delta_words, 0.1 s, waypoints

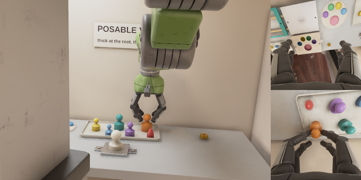R 52 285 870, 2 97 22, -100 0 9, 25, tips 18 -20 147, 18 21 147, -18 21 147, -18 -21 147. L -384 128 783, 0 100 0, 97 0 -26, 126, tips 18 74 147, 18 -74 147, -18 -74 147, -18 74 147. Base. Camera 1115, 1 23 97, 100 -4 0

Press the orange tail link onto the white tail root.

R left 1 down 2 tipaway 0 close 21t500506500i500493500m500493500r500507500 L near 1 tipaway 0 B500500500
